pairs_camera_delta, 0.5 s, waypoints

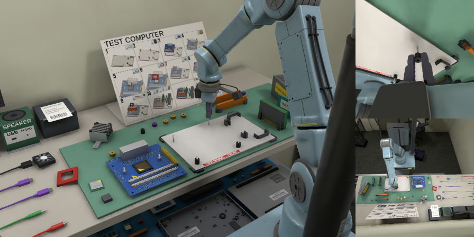R 101 -16 1141, 2 86 50, 23 -49 84, 12. Base. Camera 625, -2 -86 -50

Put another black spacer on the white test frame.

position x=+0 y=+7 z=+4 rotation rx=-0.1 ry=+0.1 rz=+0.0 grip=-10
